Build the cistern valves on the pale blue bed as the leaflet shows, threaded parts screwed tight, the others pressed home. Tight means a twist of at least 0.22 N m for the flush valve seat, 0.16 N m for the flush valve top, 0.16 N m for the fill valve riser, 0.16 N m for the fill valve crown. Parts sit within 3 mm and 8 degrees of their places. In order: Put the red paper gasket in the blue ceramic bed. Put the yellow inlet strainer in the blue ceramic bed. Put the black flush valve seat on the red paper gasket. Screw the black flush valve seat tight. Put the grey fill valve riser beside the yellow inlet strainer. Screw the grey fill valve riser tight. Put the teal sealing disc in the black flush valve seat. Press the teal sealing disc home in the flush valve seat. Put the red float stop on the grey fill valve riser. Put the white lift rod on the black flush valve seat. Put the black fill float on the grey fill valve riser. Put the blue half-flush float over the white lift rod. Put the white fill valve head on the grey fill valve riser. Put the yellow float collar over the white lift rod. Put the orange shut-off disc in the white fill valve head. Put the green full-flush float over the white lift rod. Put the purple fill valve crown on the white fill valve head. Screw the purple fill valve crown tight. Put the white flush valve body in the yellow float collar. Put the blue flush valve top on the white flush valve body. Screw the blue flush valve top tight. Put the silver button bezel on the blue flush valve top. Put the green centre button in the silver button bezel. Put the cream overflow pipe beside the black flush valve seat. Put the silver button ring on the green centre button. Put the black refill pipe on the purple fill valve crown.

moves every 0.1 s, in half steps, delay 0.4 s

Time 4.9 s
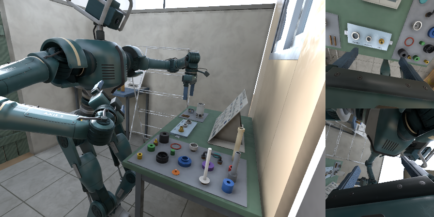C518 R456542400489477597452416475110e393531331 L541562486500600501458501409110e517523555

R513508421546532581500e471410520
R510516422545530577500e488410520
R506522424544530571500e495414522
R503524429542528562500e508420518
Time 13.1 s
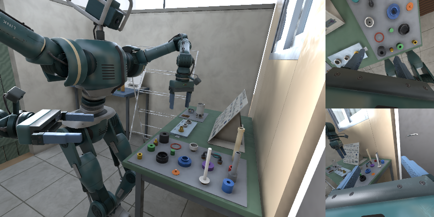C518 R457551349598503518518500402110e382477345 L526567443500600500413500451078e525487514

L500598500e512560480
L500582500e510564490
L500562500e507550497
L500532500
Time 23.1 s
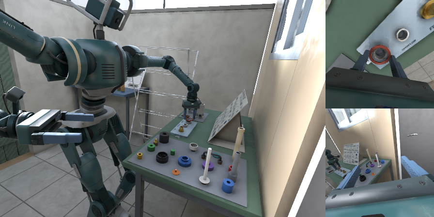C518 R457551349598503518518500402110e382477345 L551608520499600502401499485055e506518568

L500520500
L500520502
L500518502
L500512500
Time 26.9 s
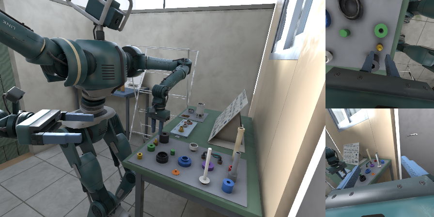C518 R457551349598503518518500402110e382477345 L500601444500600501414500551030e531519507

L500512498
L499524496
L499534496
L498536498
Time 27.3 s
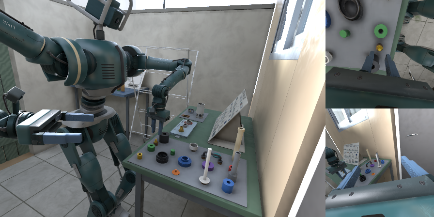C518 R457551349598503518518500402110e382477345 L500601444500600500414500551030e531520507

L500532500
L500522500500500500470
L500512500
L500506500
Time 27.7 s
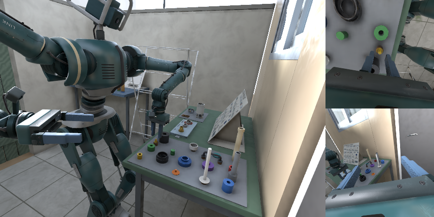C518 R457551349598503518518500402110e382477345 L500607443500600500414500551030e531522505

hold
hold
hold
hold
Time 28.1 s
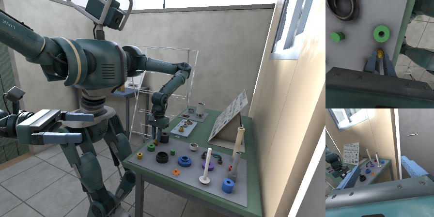C518 R457551349598503518518500402110e382477345 L500611443500600500414500552015e531526505

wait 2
L500480500
L502458502
L513436517
L527428534
L548444555e498454579
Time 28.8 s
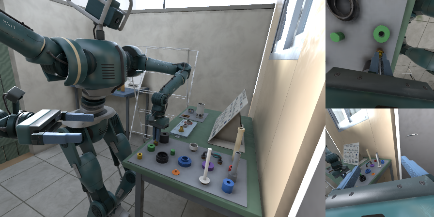C518 R457551349598503518518500402110e382477345 L500611443500600500414500552008e531526505

L558472572e491468592
L565492579
L569498582
L569504582500500498500
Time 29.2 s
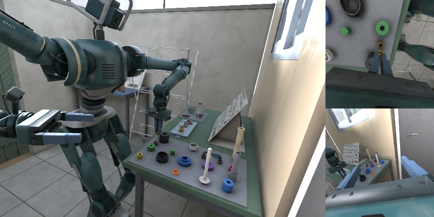C518 R457551349598503518518500402110e382477345 L503599447500600500414500551008e532519511

L569504582
L569504580e465494580
L565504577
L556506565
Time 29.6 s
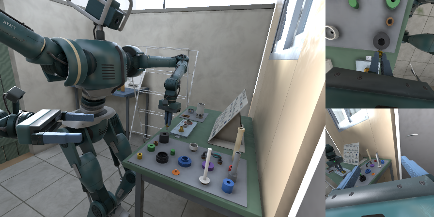C518 R457551349598503518518500402110e382477345 L516595462499600500414500551008e528514532

L541508549
L523508527
L509506508
L500504500
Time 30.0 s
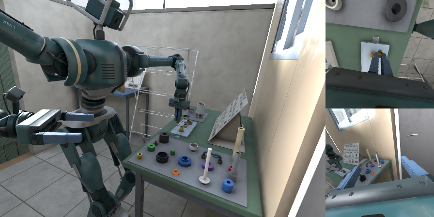C518 R457551349598503518518500402110e382477345 L530596479500600500414500552008e521514549

hold
hold
hold
L503504496
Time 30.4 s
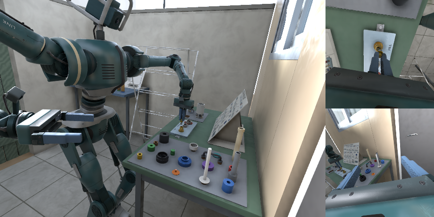C518 R457551349598503518518500402110e382477345 L535598486500600500414500552008e518515554

L505508495
L505510495
L505510497
L502508498
L500506500
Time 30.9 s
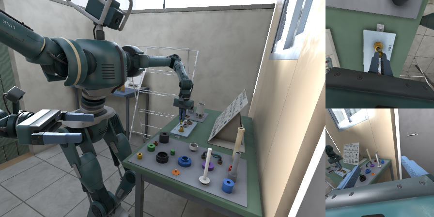C518 R457551349598503518518500402110e382477345 L535598486500600500414500551008e518515554

L500508500
L500510500
L500510500
L500510500
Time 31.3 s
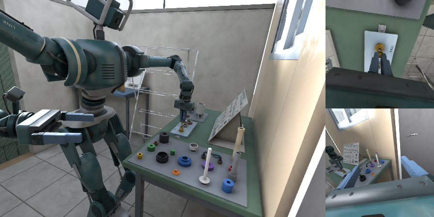C518 R457551349598503518518500402110e382477345 L536600485500600500414500552008e519516552

hold
hold
hold
L500508500
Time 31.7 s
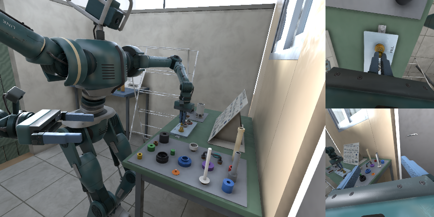C518 R457551349598503518518500402110e382477345 L536602485500600500414500552008e520517552

L500516500
L500520500
L500518500
hold
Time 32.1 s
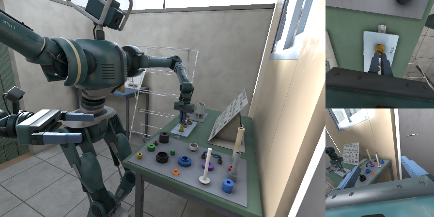C518 R457551349598503518518500402110e382477345 L536603485500600500414500552008e520517552

hold
hold
L500506500500500500512
L500502500
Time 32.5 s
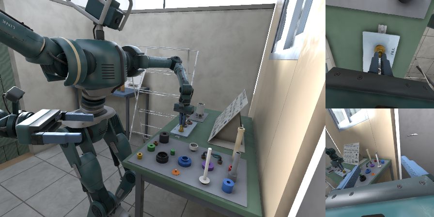C518 R457550349598503518518500402110e382477345 L536605486500600500414500552008e520518551

L500496498
hold
L500498500
hold
hold
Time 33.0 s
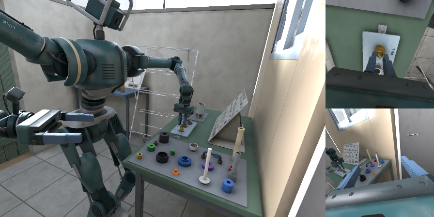C518 R457551349598503518518500402110e382477345 L536606486500600501414500552020e520518551

hold
L497474493
Re502500500 L492454482500500500540e503478496
L480458449500500500540e520478465
L468482418500500500540e536486434
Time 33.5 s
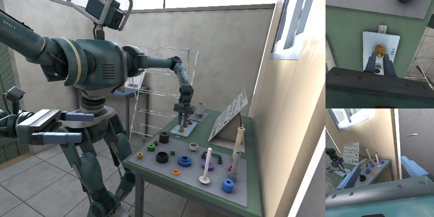C518 R457551349598503518518500402110e382477345 L536605485500600500414500552020e520518551

L462498400500500500540
L459506395500500502536
L459508395
L461506396e523506392
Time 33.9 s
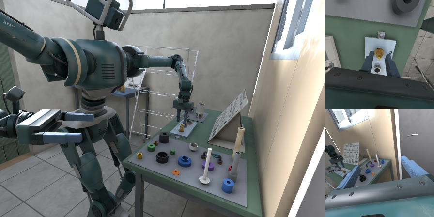C518 R457551349598503518518500402110e382477345 L533598478500600500414500551036e521515549

L460508398500500500500
L460506398
L461506396
L461510396
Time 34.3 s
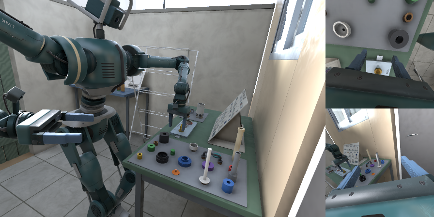C518 R457551349598503518518500402110e382477344 L525599456500600500414500551072e529516529

L461510396e484514392
L462510400
L467508415
L474508437
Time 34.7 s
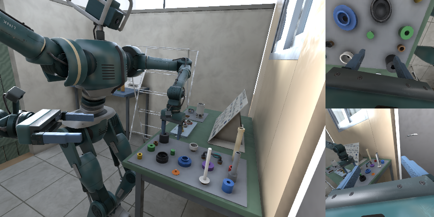C518 R457551349598503518518500402110e382477345 L517601434500600500414500551076e531519506

L487504465
hold
hold
hold
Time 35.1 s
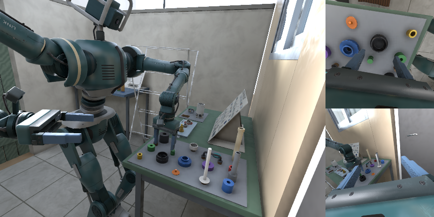C518 R457551349598503518518500402110e382477345 L510603415500600500414500551076e527522485

hold
L504514503
L507530506
L505546505
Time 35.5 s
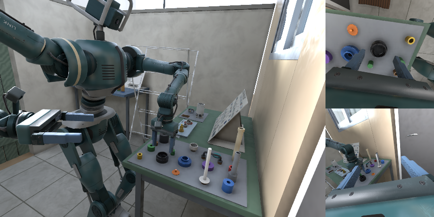C518 R457551349598503518518500402110e382477345 L509603412500600500414500551076e526523481

L504550503
L500542500
L500530500500500500460
L500516500500500500460
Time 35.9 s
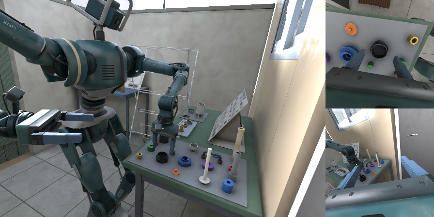C518 R457551349598503518518500402110e382477345 L510607413500600500414500552076e526525481

L500508500500500500460
L500502500500500500460
L500500500500500500460
L500500500500500500490
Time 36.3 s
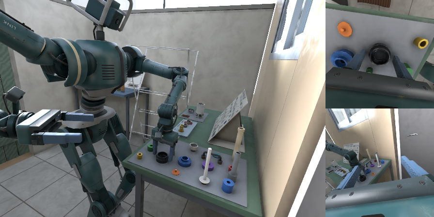C518 R457551349598503518518500402110e382477345 L510615413500600500414500552069e525530481

L500500500500500500490
L500500500500500500490e500494500
Le500494500
hold
hold
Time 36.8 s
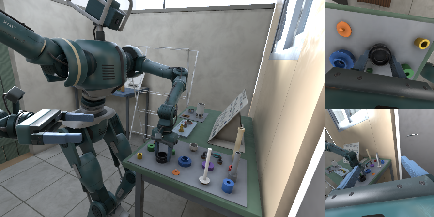C518 R457551349598503518518500402110e382477345 L510616413500600500414500552054e524531480

hold
L503478507500498500500
L506456518500496500500
L519444545500490500500
L529448574500482500500e529456578
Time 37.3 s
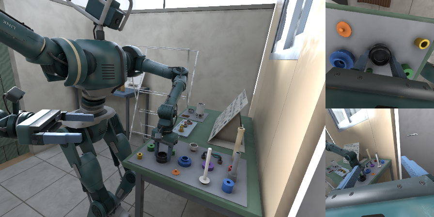C518 R457551349598503518518500402110e382477345 L510616413500600500414500552054e524530480

L539458594500478502500e528458600
L542470603502476502500e520468607
L543478607502476500500e512478609
L543482607502474500500e504482609
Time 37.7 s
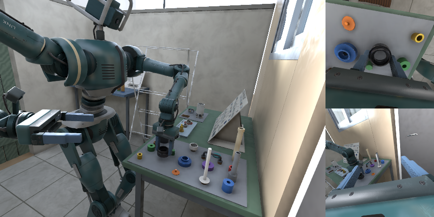C518 R457551349598503518518500402110e382477345 L511608417501600500413501549054e527526486

L543486607502474500500e494484607
L543490607502474500500e486488605
L543492607500476500500e477490608
L543490605500476500500e469492606
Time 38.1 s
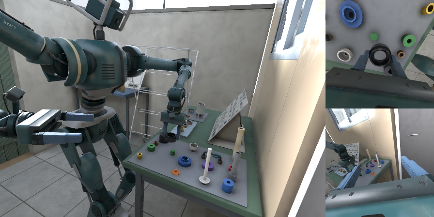C518 R457551349598503518518500402110e382477345 L520601438500600499406500533054e532519507

L543492605500476500500e462494600
L543494607502474500500e458494591
L543496607502474500500
L545500606500474498500
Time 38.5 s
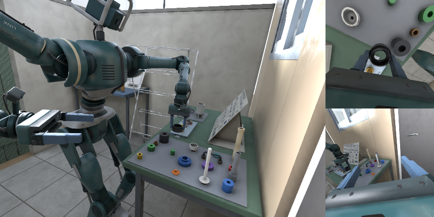C518 R457551349598503518518500402110e382477345 L529599461500600500401500515054e529516531

L545512606500476498500
L543520605502476500500
L542526603502476500500
L541530598500476500500
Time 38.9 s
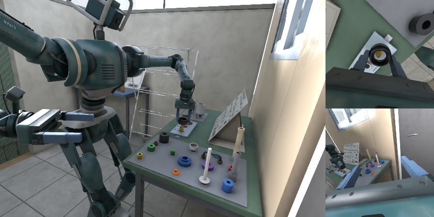C518 R457550349598503518518500402110e382477345 L537597483500600500400500497054e520515551

L535530585500478500500
L529524567500484500500
L516516538500492498500
L505510513
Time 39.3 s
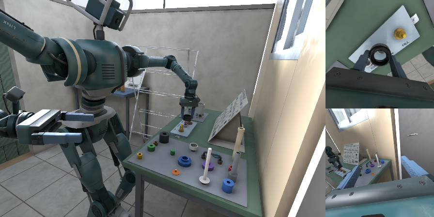C518 R457551349598503518518500402110e382477345 L546601505500600500402500479054e510517565

hold
hold
hold
L495506503
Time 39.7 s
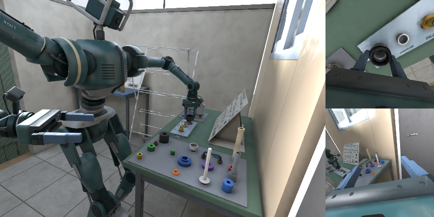C518 R457551349598503518518500402110e382477345 L551606520500600499405500468054e505519569

L492510507
L492510507
L497506504
L500506500
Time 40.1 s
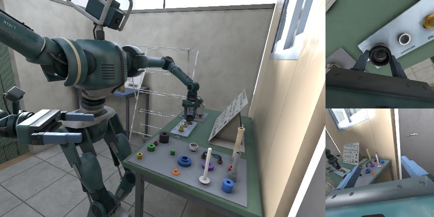C518 R457551349598503518518500402110e382477345 L551607520500600500405500468054e505519569

L500510500
L500510500
L500510500e507496495
hold
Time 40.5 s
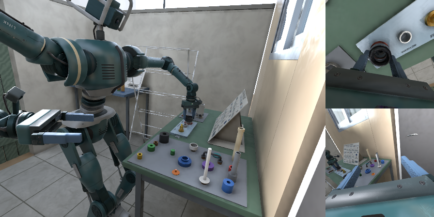C518 R457551349598503518518500402110e382477345 L550608521500600500405500468054e504520570

hold
hold
hold
L502506500500540500500
